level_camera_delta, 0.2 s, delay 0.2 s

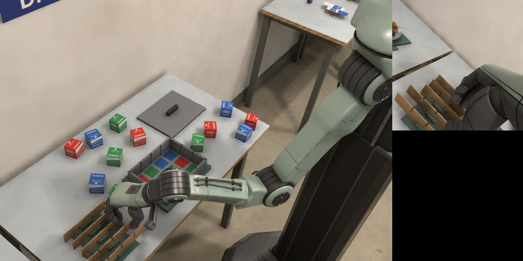R -115 1026 688, -6 100 3, -91 -7 41, 34, tips 19 30 149, 31 82 150, 8 83 149, -13 48 80. Base. Camera 1189, 6 69 73, 100 -9 0

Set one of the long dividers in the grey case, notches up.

R498550500500522502501t500500500i500500500m500500500r500500500
